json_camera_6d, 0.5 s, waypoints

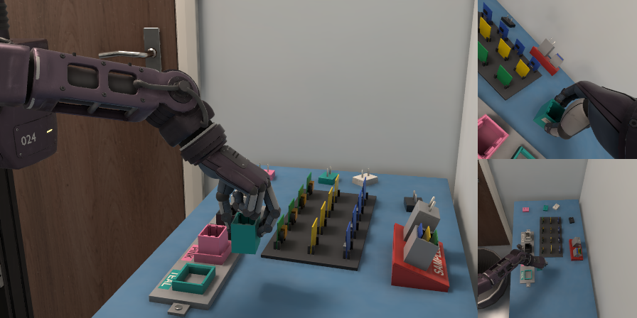R 11 91 745, 2 96 29, 98 4 -19, 28, tips 12 18 104, 20 58 105, 5 58 105, -8 34 49, -18 33 44. Base. Camera 400, -2 -96 -29
{"arm": {"position": [0.011, 0.091, 0.745], "rotation": [0.194, -0.286, 0.938, 0.981, 0.035, -0.192], "gripper": 0.028, "thumb": [0.012, 0.018, 0.104], "index": [0.020, 0.058, 0.105], "middle": [0.005, 0.058, 0.105], "ring": [-0.008, 0.034, 0.049], "little": [-0.018, 0.033, 0.044]}, "base": [0.000, 0.000, 0.000]}

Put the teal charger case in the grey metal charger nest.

{"arm": {"position": [-0.062, 0.118, 0.746], "rotation": [0.277, -0.283, 0.918, 0.961, 0.069, -0.269], "gripper": 0.013, "thumb": [0.014, 0.041, 0.098], "index": [0.019, 0.047, 0.102], "middle": [0.004, 0.047, 0.101], "ring": [-0.008, 0.035, 0.047], "little": [-0.018, 0.034, 0.043]}, "base": [0.000, 0.000, 0.000]}
